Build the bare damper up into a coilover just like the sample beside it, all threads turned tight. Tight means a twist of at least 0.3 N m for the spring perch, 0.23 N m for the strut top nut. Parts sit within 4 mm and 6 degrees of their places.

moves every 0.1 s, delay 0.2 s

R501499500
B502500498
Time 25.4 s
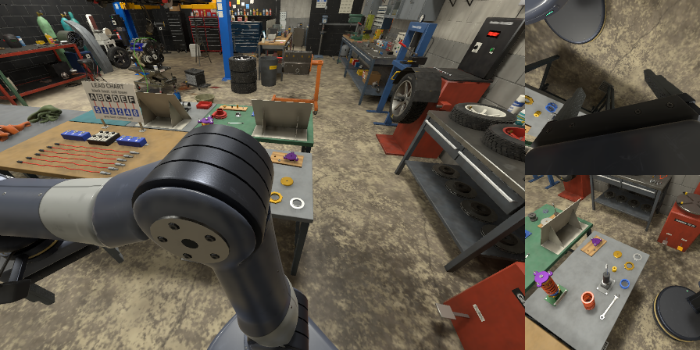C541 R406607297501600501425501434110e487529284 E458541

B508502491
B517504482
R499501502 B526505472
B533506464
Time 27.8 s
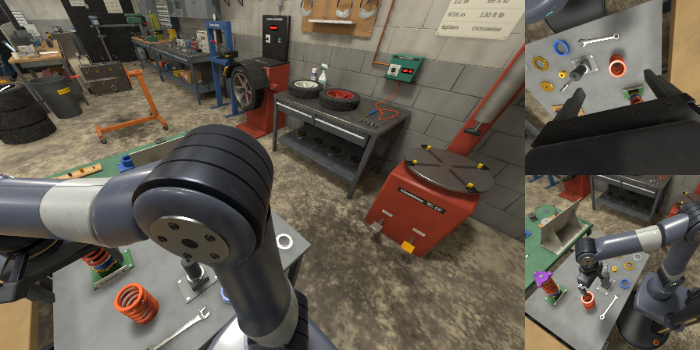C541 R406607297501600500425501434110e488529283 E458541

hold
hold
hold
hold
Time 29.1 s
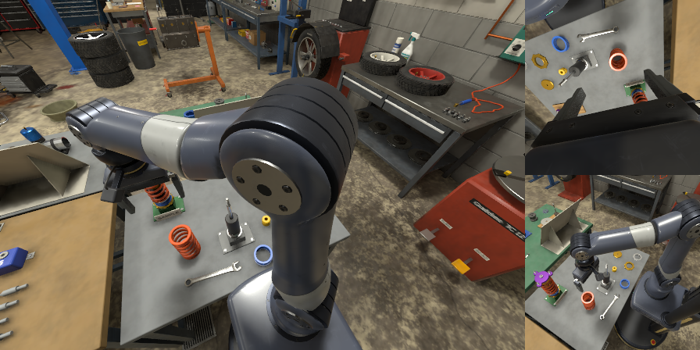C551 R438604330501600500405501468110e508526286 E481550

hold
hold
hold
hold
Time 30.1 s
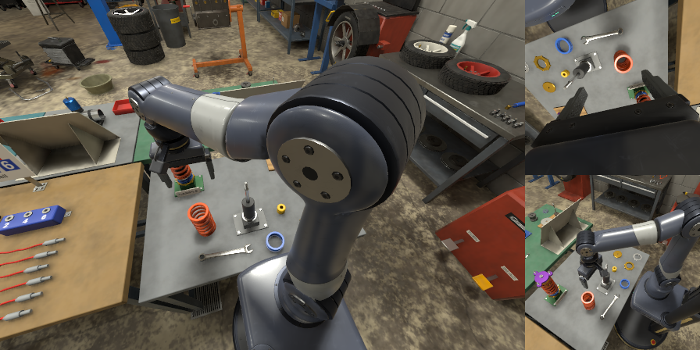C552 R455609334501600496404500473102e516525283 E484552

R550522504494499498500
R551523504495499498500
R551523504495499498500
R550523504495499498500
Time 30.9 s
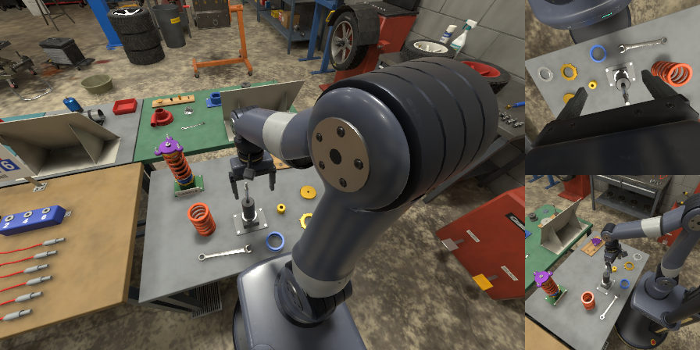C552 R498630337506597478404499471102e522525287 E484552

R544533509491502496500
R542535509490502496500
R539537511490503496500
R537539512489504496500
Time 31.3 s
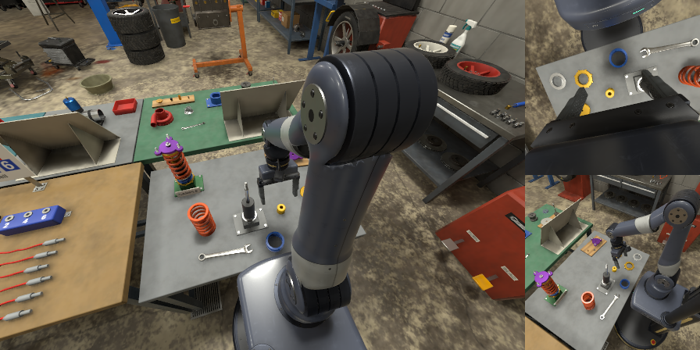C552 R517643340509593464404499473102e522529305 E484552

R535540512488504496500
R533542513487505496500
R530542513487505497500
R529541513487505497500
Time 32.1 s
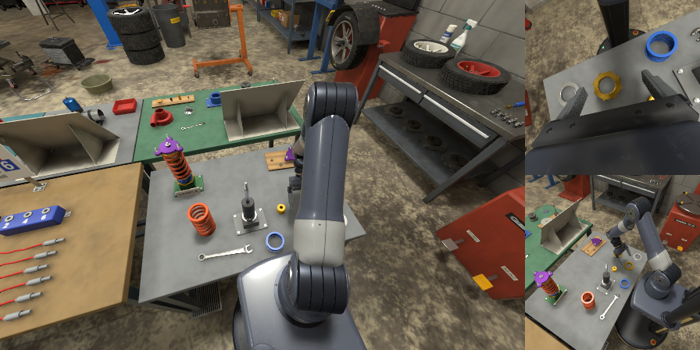C552 R545678350508572431401499487102e536565349 E484552

R506507501
R502502500499500500500
R500499500500500500500
hold
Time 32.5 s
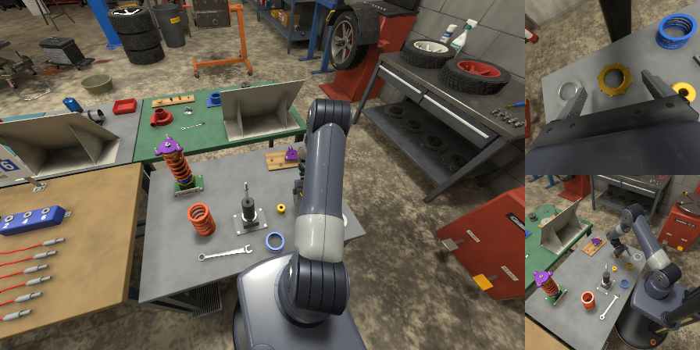C552 R549685352507567426401500490102e538572353 E484552

hold
R500500499
hold
R500499498
hold
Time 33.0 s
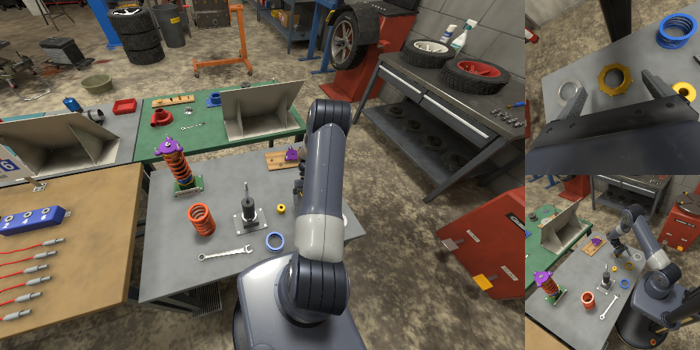C552 R549685352507567426401500490102e538572353 E484552

hold
hold
R501507493
R503514485
R504521479500499500500
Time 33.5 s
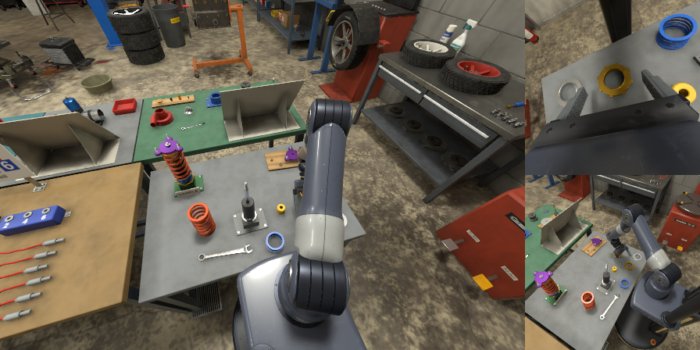C552 R549686350507567426401500490102e539572353 E484552

R504525478
R502523484
R501517493
R501509498
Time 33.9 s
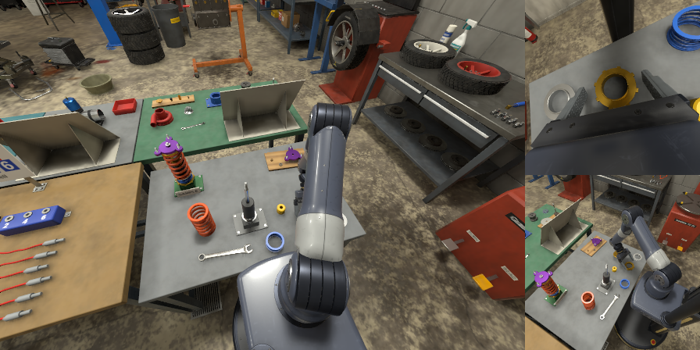C552 R551696343508566426401500489102e540577356 E484552

hold
hold
R500500499500500500470
hold
hold
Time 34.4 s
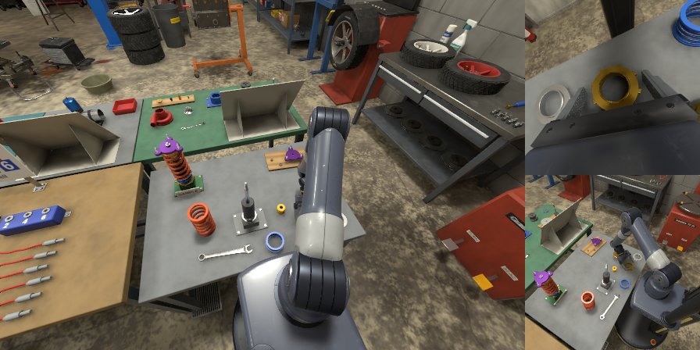C552 R551698342508567426401500489102e541579356 E484552

hold
hold
hold
hold
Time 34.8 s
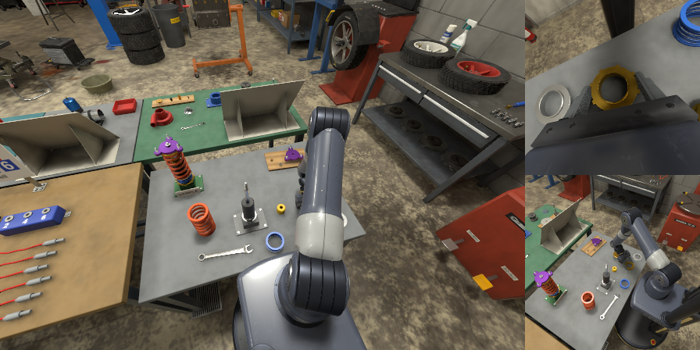C552 R551698342508566426401500489081e541579356 E484552

hold
R500490499
R499479499
R496466500
R493457502500501500500
R490450503500502500500
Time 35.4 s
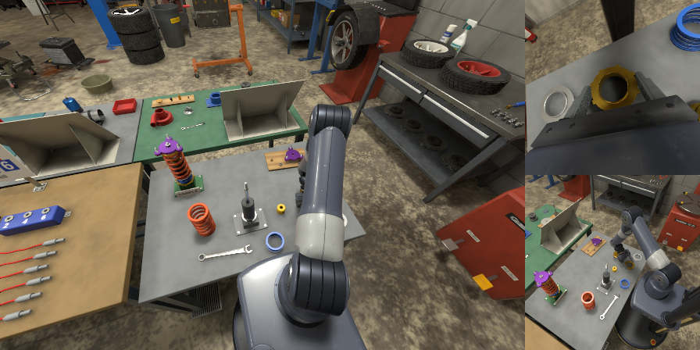C552 R550692342508567426401500489081e540572353 E484552

R488449503500502500500
R487448503500502500500
R487449503499503500500
R485449503499503500500
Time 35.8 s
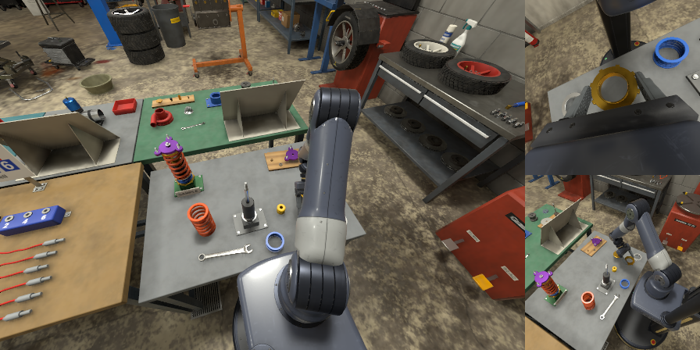C552 R546671344506567426400500491081e536556343 E484552

R483449502499503500500
R481450501499504500500
R479452501500505500500
R476452500500506501500
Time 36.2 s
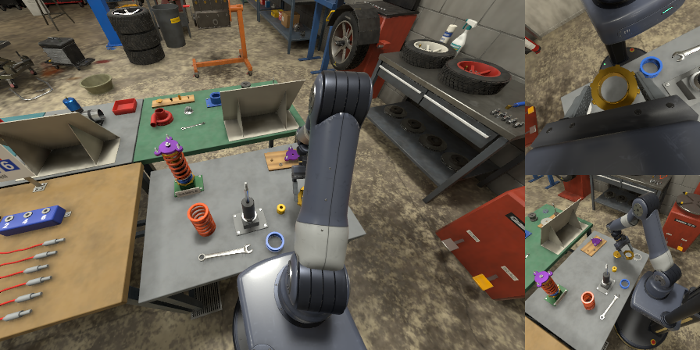C552 R539649345503567426400500496081e531544331 E484552

R473454499499507501500
R469458498499507500500
R464462497499508500500
R457470497500507501500
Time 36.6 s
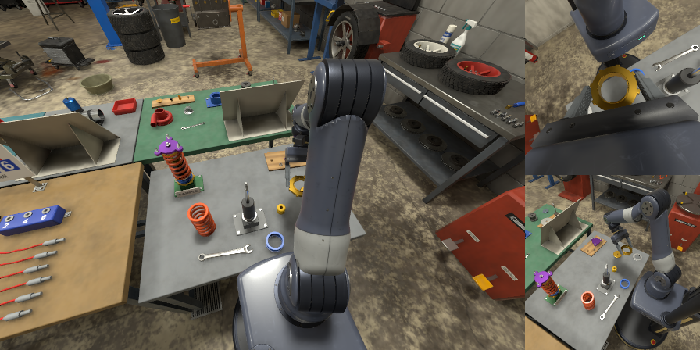C552 R528628346496567426400500505081e527537321 E484552

R452480497500506501500
R449492497499505500500
R448501497499504500500
R451508497500503501500
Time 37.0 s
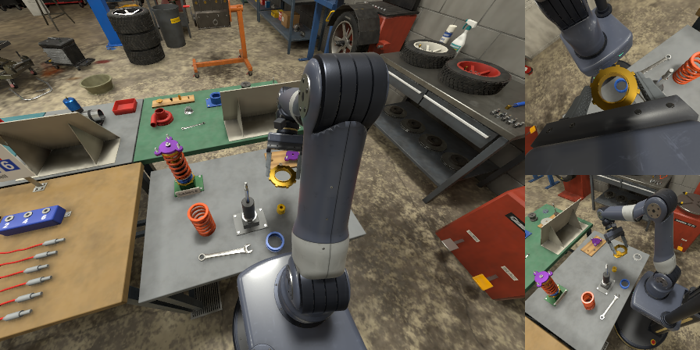C552 R509617345490567427401500514081e521534316 E484552

R457511497
R468511498
R480508499
R491505500
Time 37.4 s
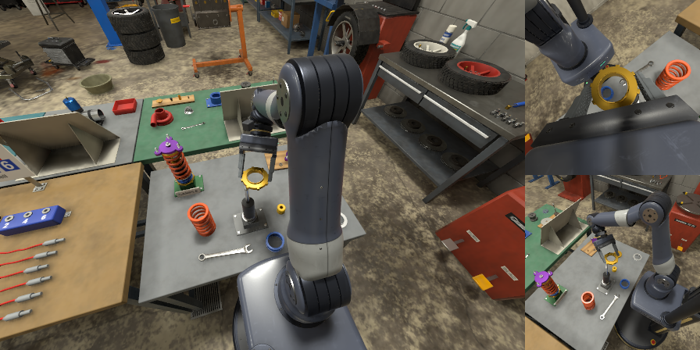C552 R489620344487567427401500517081e514536318 E484552

R498502500
hold
hold
hold
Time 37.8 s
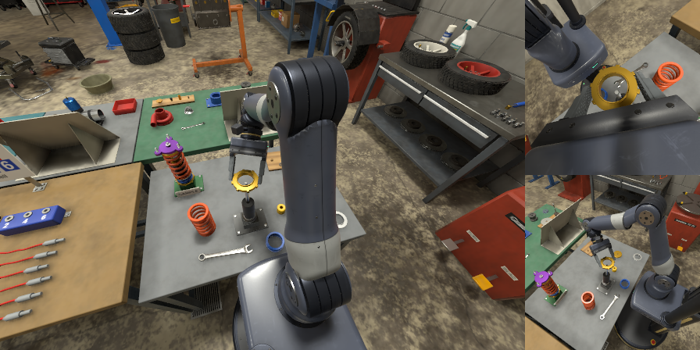C552 R485622344487567427402500518081e513537318 E484552

hold
hold
R502499500
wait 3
R500509501
R499521502
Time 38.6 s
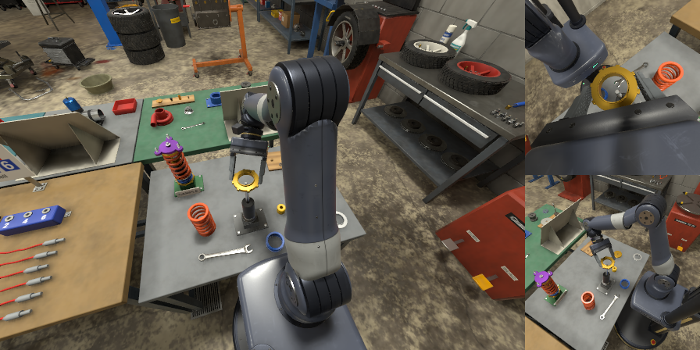C552 R485622344487567427402500518081e513537318 E484552

R499535502
R500545500
R501549499
R501545500
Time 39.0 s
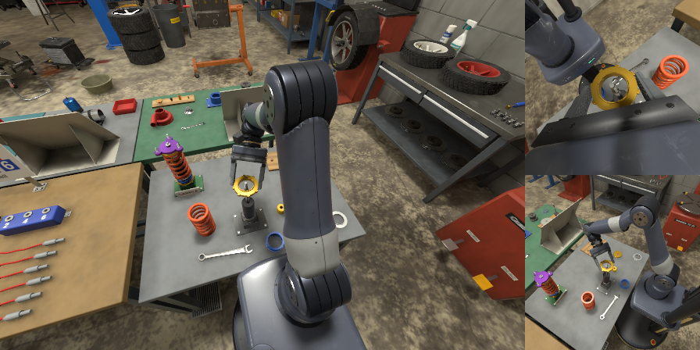C552 R485636345487566426402500517081e511542326 E484552

R501533500
R500521500
R500510499
hold
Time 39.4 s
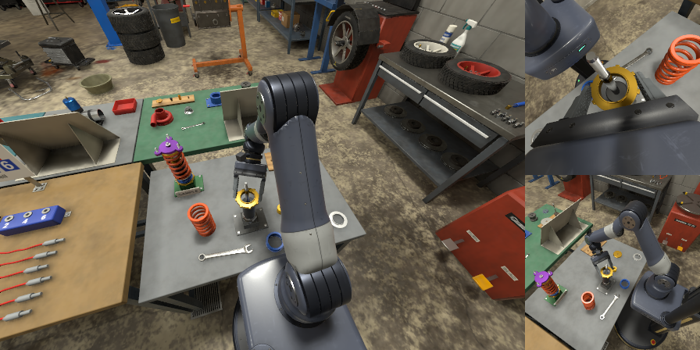C552 R485652345487567427402500517081e509549334 E484552

hold
R501499500
R501501500
R501507499
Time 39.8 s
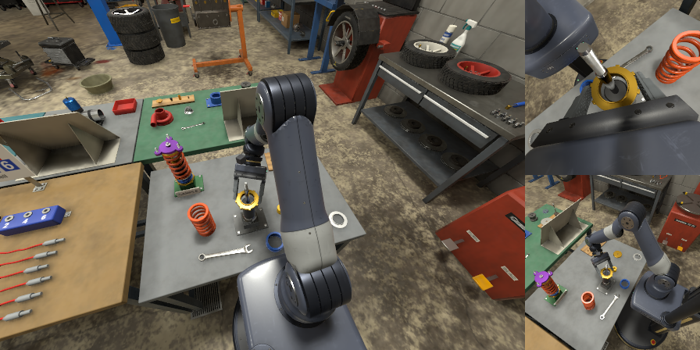C552 R485653345487567427402500517081e508549334 E484552

R501515499
R501526499
R500534500
R500537500
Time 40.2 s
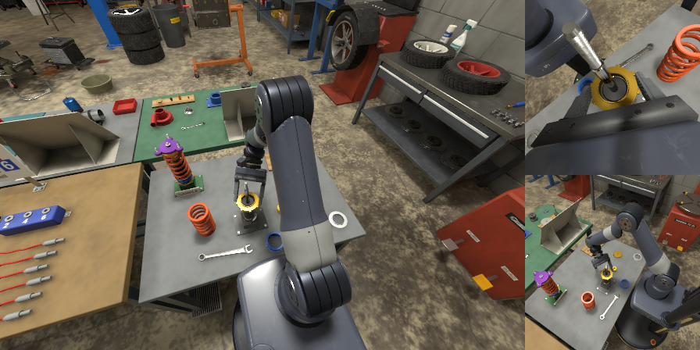C552 R485660345487567427402500517081e507553338 E484552

R501536499
R501527499
R501517500
R501508500
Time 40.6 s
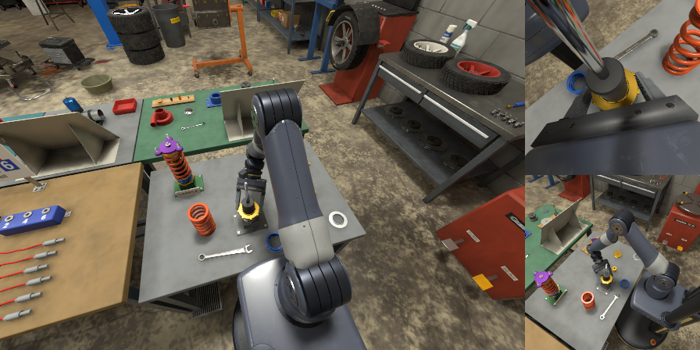C552 R485674344487566426402500517081e505563345 E484552

hold
hold
R500499499
hold
R500499499
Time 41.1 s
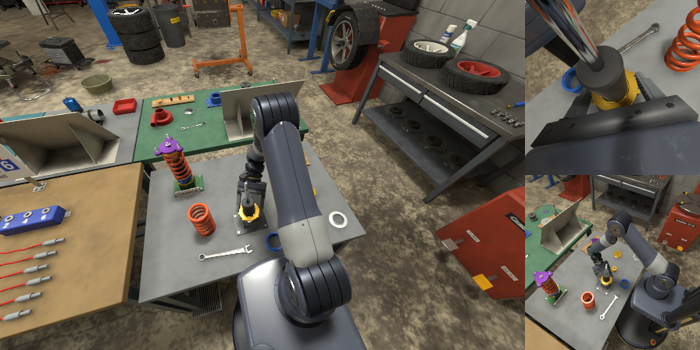C552 R485677345487567427402500517081e505564346 E484552

R500499499
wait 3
R501501499
R501504499
R500505499
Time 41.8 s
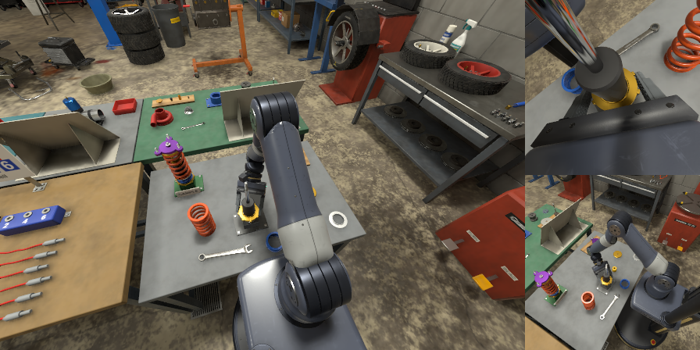C552 R485677344487567427402500517081e505564346 E484552

R500505500
R501505500
R501505499
R501504499
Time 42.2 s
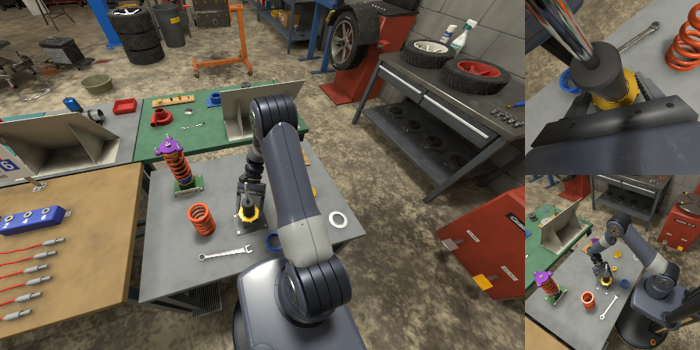C552 R484679344487567427402500517081e504566348 E484552

R501504499
R500504499500501500500
hold
R501499499500500500500
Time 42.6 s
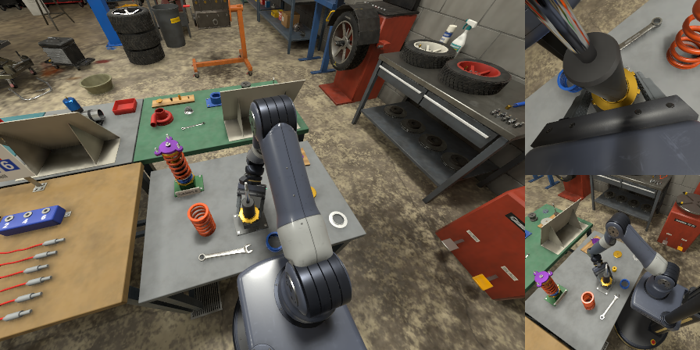C552 R485681344487567427402500517081e504567348 E484552

hold
hold
hold
hold
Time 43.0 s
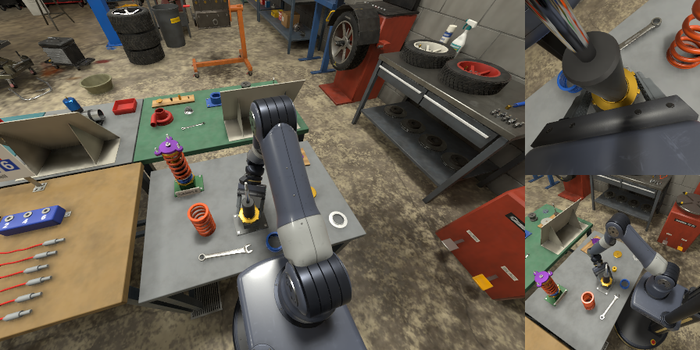C552 R485681344487567427402500518081e504567348 E484552

hold
R500498500500507500500
R500497500500516500500
R499497501500526500500
R499497501500533500500
R499497501500536500500
R500497502500536500500
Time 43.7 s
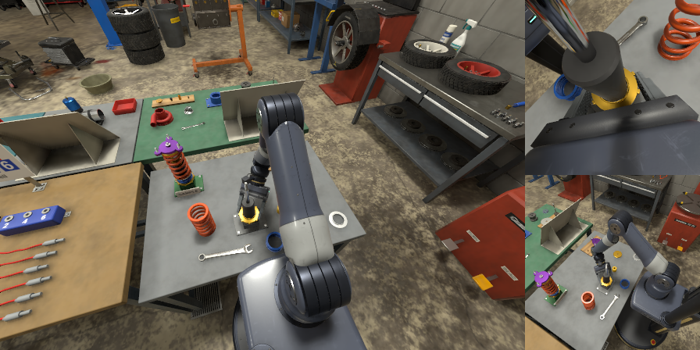C552 R484681344466567434411500545081e513564348 E484552

R500497502500537500500
R501497502500538500500
R501497502500537500500
R502497502500537500500
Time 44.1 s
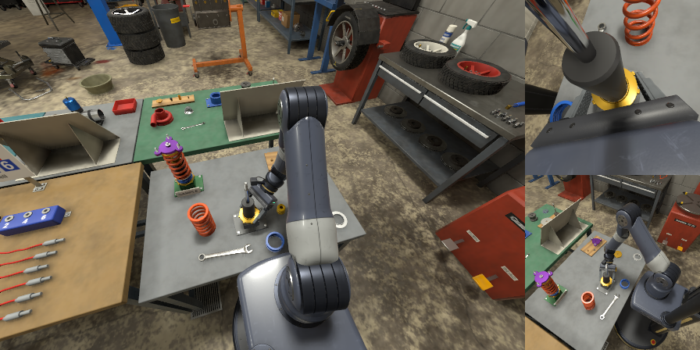C552 R483681345436567462449500586081e523559346 E484552

R502497502500536501500
R502497502500536501500
R502497502499535500500
R503497501499534500500
